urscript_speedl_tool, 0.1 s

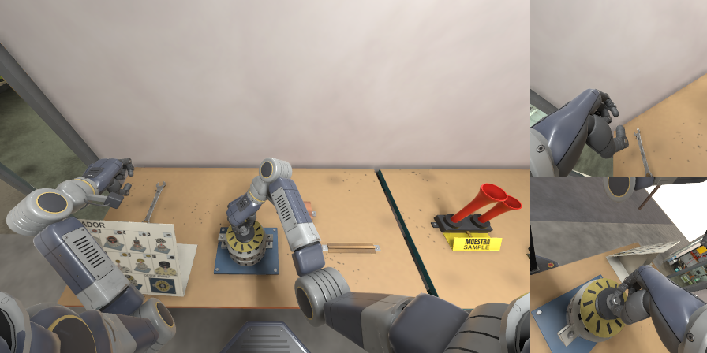R -68 626 305, 0 100 0, -90 0 -44, 5, tips 11 32 124, 16 60 125, 7 44 64, -10 42 57, -22 41 51. L -388 478 384, 0 91 41, 0 41 -91, 9, tips 17 -30 106, 18 -64 108, 7 -44 74, -10 -40 66, -21 -39 60. Base. Head 0 50. Camera 809, 0 77 64, 100 0 0

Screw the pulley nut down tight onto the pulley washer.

speedl(in_tool([0.006, 0.001, -0.002, 0.00, 0.02, -0.27]), a=5) # right
rq_move(255) # right
set_thumb([-0.039, -0.123, 0.041]) # right
set_index([-0.017, 0.120, 0.045]) # right
set_middle([0.001, 0.000, 0.012]) # right
set_ring([0.001, -0.009, 0.010]) # right
set_little([0.000, 0.000, 0.000]) # right
speedl(in_tool([0.000, 0.000, 0.000, 0.00, 0.00, 0.00]), a=5) # left
rq_move(230) # left
set_thumb([0.000, 0.000, 0.000]) # left
set_index([0.000, 0.000, 0.000]) # left
set_middle([0.000, 0.000, 0.000]) # left
set_ring([0.000, 0.000, 0.000]) # left
set_little([0.000, 0.000, 0.000]) # left
set_base([0.000, 0.000, 0.00])
set_head([0.00, 0.00])
